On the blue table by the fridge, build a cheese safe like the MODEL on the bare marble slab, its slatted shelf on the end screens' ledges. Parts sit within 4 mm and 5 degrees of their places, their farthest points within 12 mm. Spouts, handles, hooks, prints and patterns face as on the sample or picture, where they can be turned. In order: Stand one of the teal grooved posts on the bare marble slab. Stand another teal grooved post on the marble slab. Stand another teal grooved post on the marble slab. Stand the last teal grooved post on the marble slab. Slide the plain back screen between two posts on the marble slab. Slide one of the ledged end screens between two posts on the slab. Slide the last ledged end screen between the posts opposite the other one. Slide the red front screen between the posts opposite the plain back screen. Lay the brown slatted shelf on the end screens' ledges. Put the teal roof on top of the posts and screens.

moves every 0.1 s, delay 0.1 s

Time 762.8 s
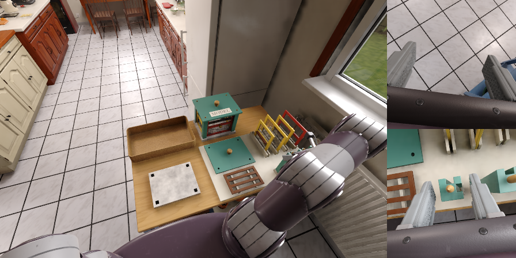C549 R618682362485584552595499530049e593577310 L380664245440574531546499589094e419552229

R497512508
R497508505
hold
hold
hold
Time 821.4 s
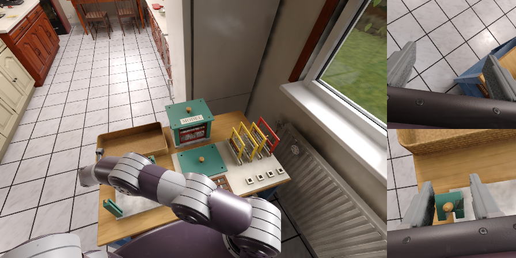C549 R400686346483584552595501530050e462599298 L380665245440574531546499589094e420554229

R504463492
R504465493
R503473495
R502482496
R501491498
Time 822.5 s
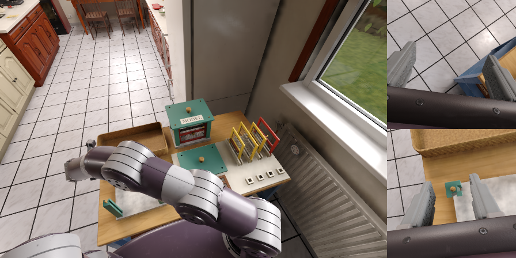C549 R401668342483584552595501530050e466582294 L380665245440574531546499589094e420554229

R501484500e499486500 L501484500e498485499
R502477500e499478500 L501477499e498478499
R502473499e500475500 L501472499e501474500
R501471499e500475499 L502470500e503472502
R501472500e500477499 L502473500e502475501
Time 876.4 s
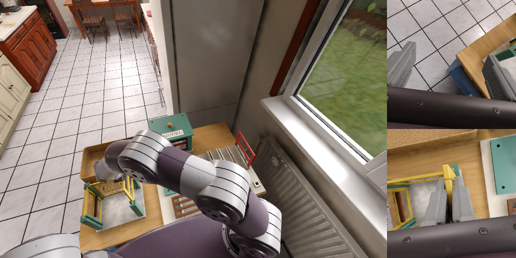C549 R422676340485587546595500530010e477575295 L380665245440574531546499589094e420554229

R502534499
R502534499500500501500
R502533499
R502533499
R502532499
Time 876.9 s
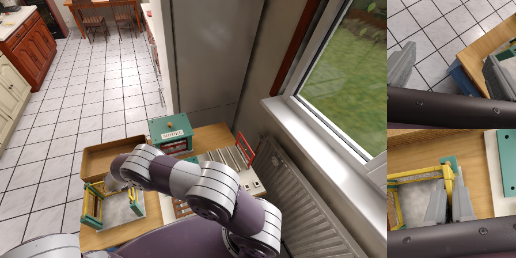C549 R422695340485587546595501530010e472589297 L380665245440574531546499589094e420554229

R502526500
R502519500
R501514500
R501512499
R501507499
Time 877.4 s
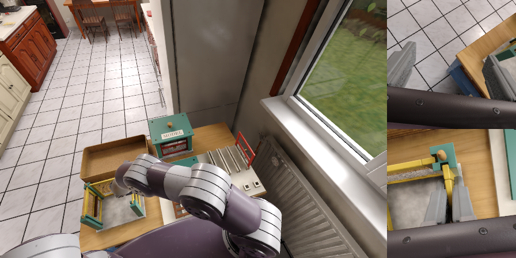C549 R423707340485587546595501530010e470601298 L380665245440574531546499589094e420554229

hold
hold
hold
R503503499500500500518
hold
hold
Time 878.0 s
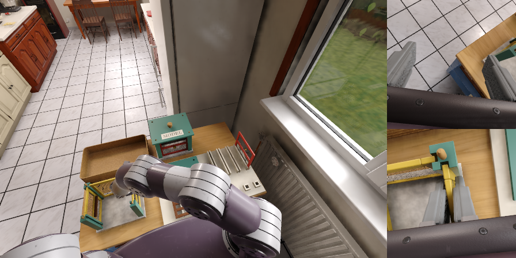C549 R423708340485587546595501530027e470602298 L380665245440574531546499589094e420554229

hold
R501493499
R501484498
R503471495
R505458493
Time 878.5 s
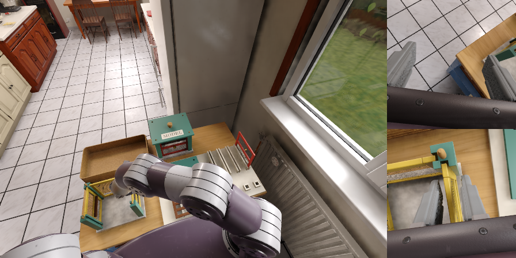C549 R423704339484587546595501530028e471600297 L380665245440574531546499589094e420554229

R512454495
R522459501
R534472509
R544487517
R550498522
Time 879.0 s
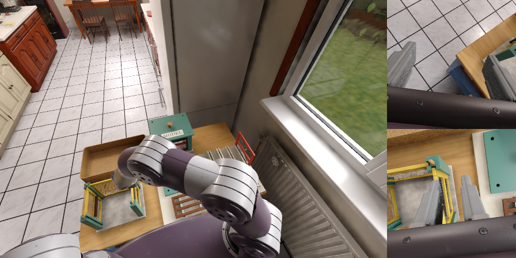C549 R434684341483587547595502530028e480580296 L380665245440574532546499589094e420554229

R552502523500501499500
R552503523
R551503523
R552504523
R552504523
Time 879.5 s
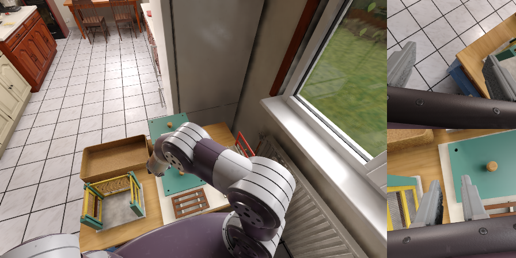C549 R461686353484587547595501530028e497577302 L380665245440574531546499589094e420554229

R551503523
R551503523
R551504523500501499503
R551503523
R550503524
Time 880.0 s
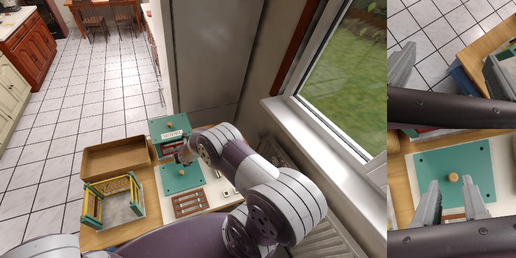C549 R489688366485587546596501529031e515580305 L380665245440574531546499589094e419554229

R550503524
R549503523
R547503522
R546503521e520505515
R547503523e521503520
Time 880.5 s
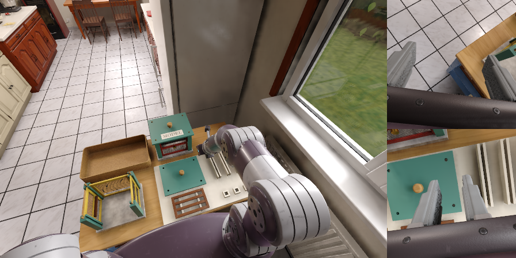C549 R515690378485588546596501529031e529585308 L380665245440574532546499589094e419554229

R549503524e523503523
R550503524e525503524 Le500500500
R550503524
R551503524
R550503524501500499503
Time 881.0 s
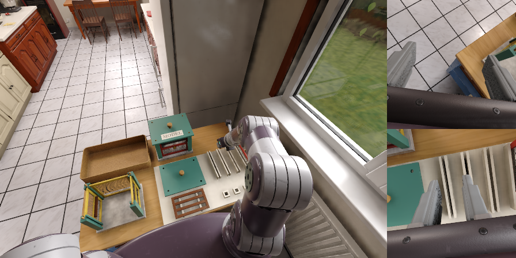C549 R542693390485587546596500529031e542587320 L380666245440574531546499589094e419555229

R550503525
R550502525
R549502523
R544503521
R533502516
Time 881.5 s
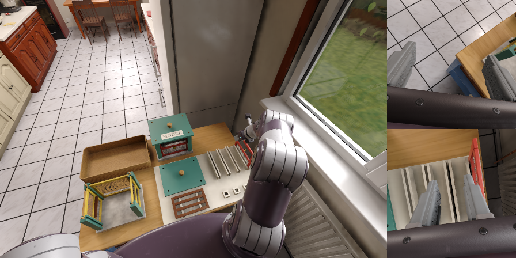C549 R569695403486587546595500530034e558593331 L380666245440574531546499589094e419554228

R521500510
R509499505
hold
hold
R500498500
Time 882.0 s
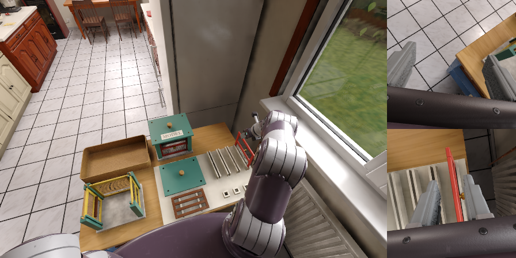C549 R576695407486587547596499530034e564597334 L380666245440574531546499589094e419554229

R500501501
R498507504
R496514508500500499500
R495521512
R495525514
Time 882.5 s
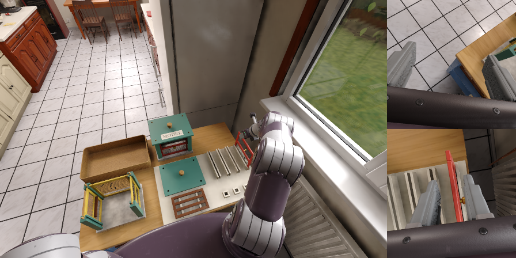C549 R575700409487588547596499529034e564600336 L380666245440574531546499589094e419554229

R496523513
R497519510
R498514507
R498509505
R499504503
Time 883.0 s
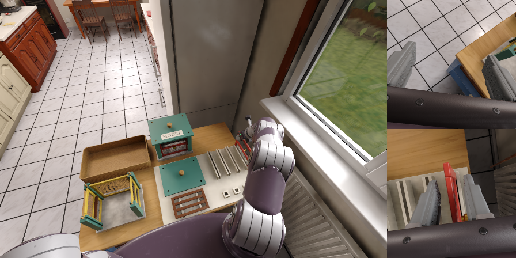C549 R574711415487588546596499529034e563613340 L380666245440574531546499589094e419554228

hold
hold
R500498499500500500466
hold
hold
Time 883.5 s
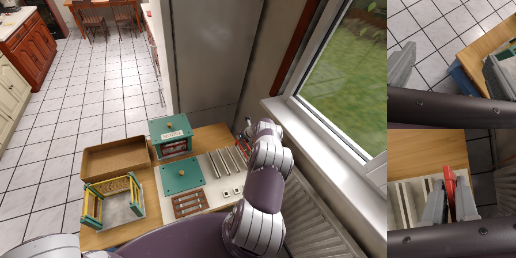C549 R574712416487588547596499530011e563615341 L380666245440574531546499589094e419554228

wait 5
R499499499
hold
R499498499
hold
R499499499
hold
R499492499
R500481499
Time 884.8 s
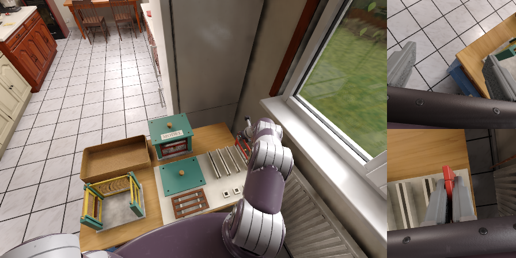C549 R573712416487587547596498529011e562615341 L380666245440574531546499589094e419554228

R500470498
R499461498500500500500
R496458494500503500500
R491460487500507500500
R485467479500512500500
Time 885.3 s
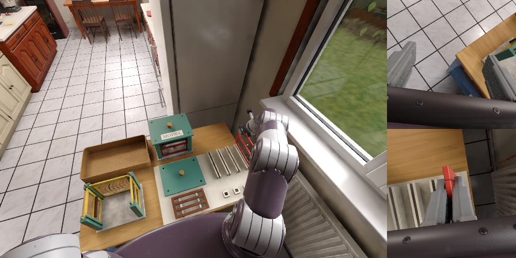C549 R573698415487587547596498529011e561599339 L380666245440574531546500589094e419554228

R480476472499516500500
R477482468499518501500
R476483466500519501500
R477484466499519500500
R478484466499519500500
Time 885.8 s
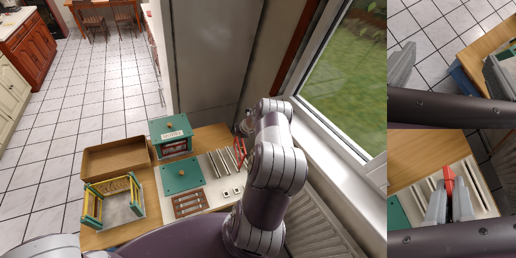C549 R562682401502587550600499498011e550580328 L380666245440574531546500589094e419554229

R478485467499519500500
R477485467499519500500
R477484466499520500500
R478484466499520500500
R478484466499519500500
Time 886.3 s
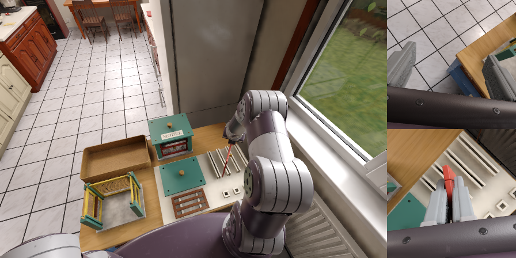C549 R550674383519587546593500463011e537565320 L380666245440574531546500589094e419554229

R478485466500519501500
R478485466500519501500
R478484467499519500500
R477484467499520500500
R477485466499520500500
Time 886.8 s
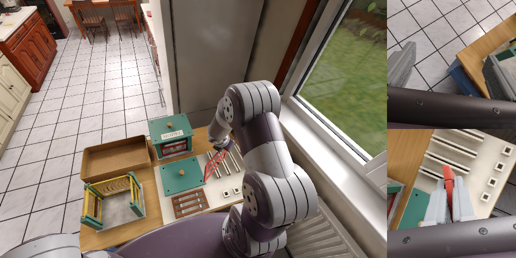C549 R537665365533587537574501433011e526554311 L380666245440574531546499589094e419554229

R477484466499519500500
R477484466499519501500
R477485466499519501500
R478485468499519500500
R482488474499516500500
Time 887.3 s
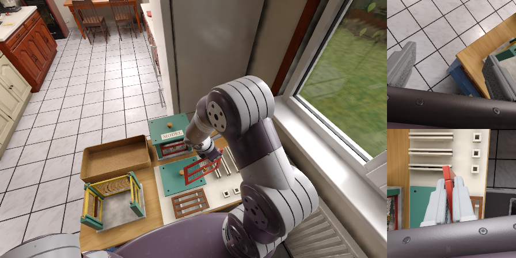C549 R524656347543587523546502411011e518548302 L380666245440574531546499589094e419554229

R488492481499511501500
R494496489499506501500
hold
hold
hold
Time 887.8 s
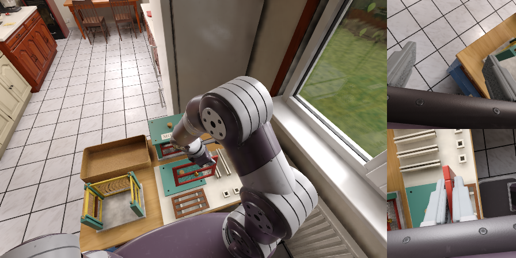C549 R518652338546588515530501404011e516546298 L380666245440574531546499589094e419554229

hold
hold
R501500501
hold
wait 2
B500503500
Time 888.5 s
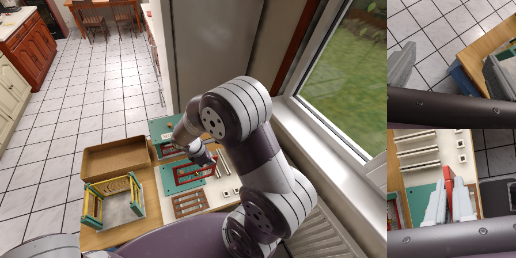C549 R518652339546588515529501404011e516546298 L380666245440574531546499589094e419554229

B500510500
B500519500
B500528500
B500537499
B500545499
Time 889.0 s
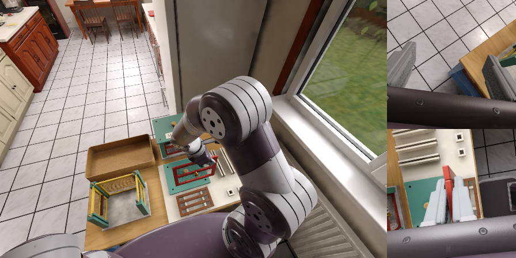C549 R517653338546588515529501404011e516546298 L379666245440573531546500589094e419554229

B500550499
B500555500
B500560500
B500563499
B500565499
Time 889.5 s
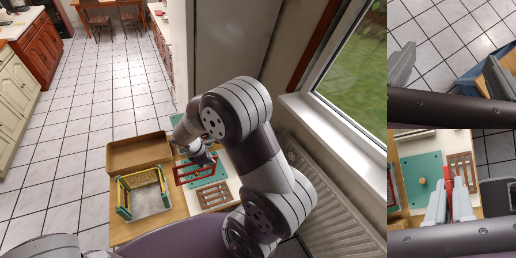C549 R518653338546588515529501404011e518546299 L380666245440574531546500589094e422554230

B500565499
B500563499
B500561499
B500557500
B500552500
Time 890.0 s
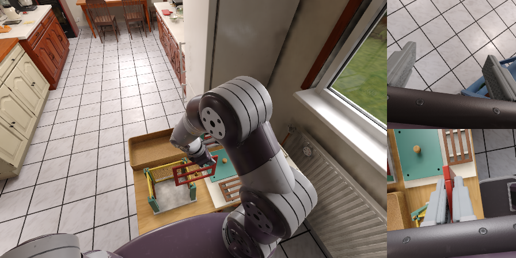C549 R519652339546587515529501404011e517546298 L380666245440574531546499589094e420554229

B500546500
B500539499
B500531499
B500523500
B500514500
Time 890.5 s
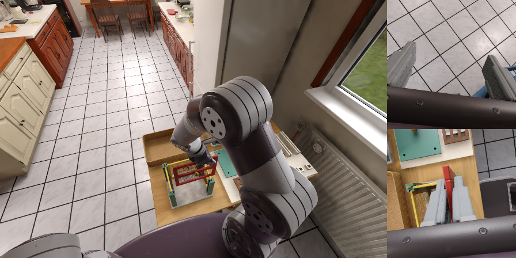C549 R519652339546587515529501404011e519546299 L381666246440574531546499589094e422554230

hold
hold
hold
hold
hold
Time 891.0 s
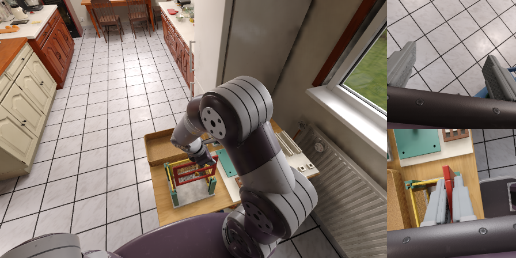C549 R518653338546588515529501404011e515546298 L380666245440574531546500589094e419554229

hold
hold
hold
hold
R500506499
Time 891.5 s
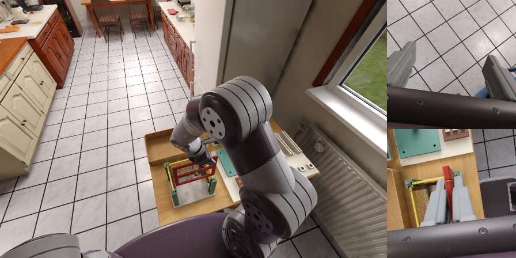C549 R518652339546588515529501404011e516546298 L380666245440574531546499589094e419554229

R498513498
R498518499
R498521499500499501500
R499518499
R501514499
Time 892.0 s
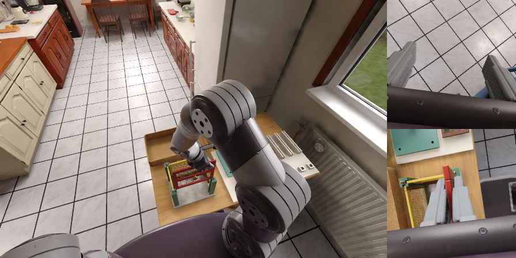C549 R517661338546588515530501405011e512550302 L380666245440574531546499589094e419554229

R501507500
hold
hold
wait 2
R500501500499500500500
R500503500
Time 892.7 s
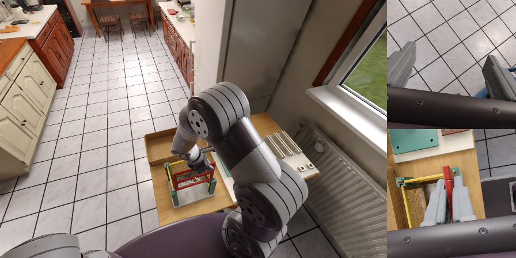C549 R517664338545588515530501405011e511552304 L380666245440574531546499589094e419554229

R500505501
R501505500
R501505500
R501505500
R501503499
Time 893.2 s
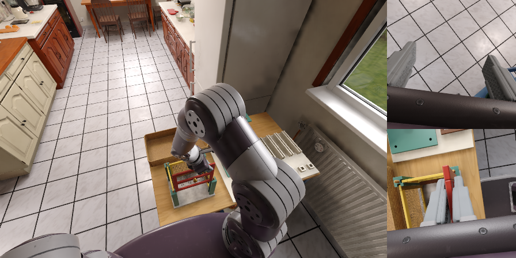C549 R517667338546588515530500405011e509554306 L380666245440574531546499589094e419554229

hold
hold
hold
R501508500
R501518500
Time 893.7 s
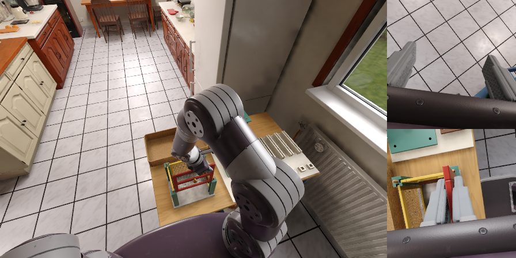C549 R517668338546588515530500405011e509555306 L380666245440574531546499589094e419554229

R500526500
R501531499
R501534499
R501534499
R500534499
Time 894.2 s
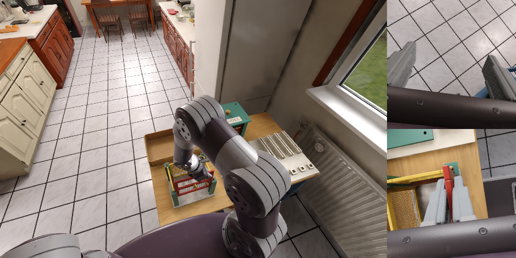C549 R517684338546588514530500405011e503566313 L380666245440574531546499589094e419554229

R501534499
R501533500
R501531500
R500525499
R500519499
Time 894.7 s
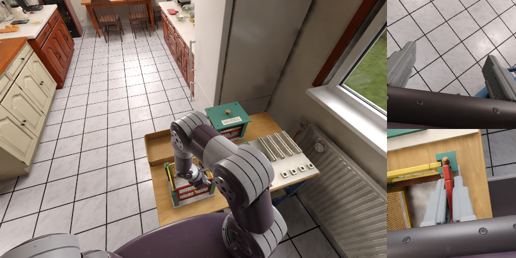C549 R517703338546588514530500405011e499583319 L380666245440574531546499589094e419554229

R501515500
R501512500
R501506499
R501503499
hold
